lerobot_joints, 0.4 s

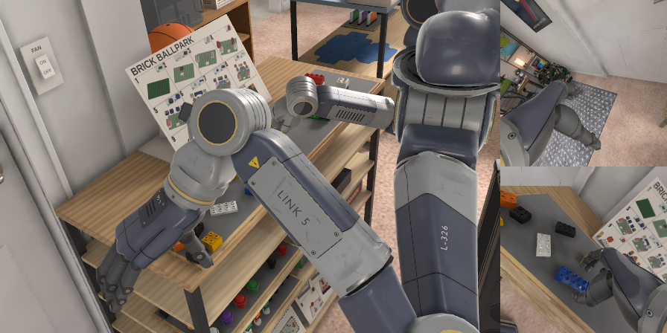R joints 25 1 -46 109 -16 -77 27, 439 -117 56, 0 0 -100, 99 -11 0, 50, tips 15 15 124, 24 80 126, 6 80 126, -10 41 66, -22 39 60. L joints 85 71 -61 119 53 -102 49, 401 411 296, 0 0 -100, -82 -57 0, 96, tips 15 12 123, 21 -106 124, 4 -106 125, -13 -107 122, -28 -104 102. Torso joints 687. Base. Camera 144 747 755, 27 -75 -60, -96 -28 -9
{"right_j1.pos": 25.1, "right_j2.pos": 1.1, "right_j3.pos": -46.0, "right_j4.pos": 109.2, "right_j5.pos": -15.9, "right_j6.pos": -76.7, "right_j7.pos": 26.6, "right_grip.pos": 52, "right_thumb_x.pos": 14.8, "right_thumb_y.pos": 14.6, "right_thumb_z.pos": 124.4, "right_index_x.pos": 23.6, "right_index_y.pos": 79.7, "right_index_z.pos": 125.5, "right_middle_x.pos": 6.3, "right_middle_y.pos": 79.8, "right_middle_z.pos": 125.5, "right_ring_x.pos": -10.1, "right_ring_y.pos": 40.6, "right_ring_z.pos": 65.7, "right_little_x.pos": -21.7, "right_little_y.pos": 39.0, "right_little_z.pos": 59.7, "left_j1.pos": 85.3, "left_j2.pos": 70.9, "left_j3.pos": -61.2, "left_j4.pos": 119.1, "left_j5.pos": 52.6, "left_j6.pos": -101.9, "left_j7.pos": 48.7, "left_grip.pos": 100, "left_thumb_x.pos": 15.1, "left_thumb_y.pos": 12.0, "left_thumb_z.pos": 123.1, "left_index_x.pos": 21.1, "left_index_y.pos": -105.7, "left_index_z.pos": 124.2, "left_middle_x.pos": 4.0, "left_middle_y.pos": -106.2, "left_middle_z.pos": 125.3, "left_ring_x.pos": -12.5, "left_ring_y.pos": -106.9, "left_ring_z.pos": 121.5, "left_little_x.pos": -28.1, "left_little_y.pos": -104.4, "left_little_z.pos": 102.2, "t1.pos": 686.9, "forward.pos": 0.0, "left.pos": 0.0, "turn_left.pos": 0.0}

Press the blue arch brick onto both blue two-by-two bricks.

{"right_j1.pos": 25.3, "right_j2.pos": -0.7, "right_j3.pos": -45.4, "right_j4.pos": 106.0, "right_j5.pos": -17.0, "right_j6.pos": -72.3, "right_j7.pos": 26.9, "right_grip.pos": 38, "right_thumb_x.pos": 14.9, "right_thumb_y.pos": 21.4, "right_thumb_z.pos": 124.4, "right_index_x.pos": 23.6, "right_index_y.pos": 72.0, "right_index_z.pos": 125.6, "right_middle_x.pos": 6.3, "right_middle_y.pos": 72.0, "right_middle_z.pos": 125.5, "right_ring_x.pos": -10.2, "right_ring_y.pos": 40.6, "right_ring_z.pos": 65.8, "right_little_x.pos": -21.4, "right_little_y.pos": 39.0, "right_little_z.pos": 59.8, "left_j1.pos": 85.3, "left_j2.pos": 70.9, "left_j3.pos": -61.2, "left_j4.pos": 119.1, "left_j5.pos": 52.6, "left_j6.pos": -101.9, "left_j7.pos": 48.7, "left_grip.pos": 100, "left_thumb_x.pos": 15.1, "left_thumb_y.pos": 12.0, "left_thumb_z.pos": 123.1, "left_index_x.pos": 21.1, "left_index_y.pos": -105.7, "left_index_z.pos": 124.2, "left_middle_x.pos": 4.0, "left_middle_y.pos": -106.2, "left_middle_z.pos": 125.3, "left_ring_x.pos": -12.5, "left_ring_y.pos": -106.9, "left_ring_z.pos": 121.5, "left_little_x.pos": -28.1, "left_little_y.pos": -104.4, "left_little_z.pos": 102.2, "t1.pos": 686.9, "forward.pos": 0.0, "left.pos": 0.0, "turn_left.pos": 0.0}
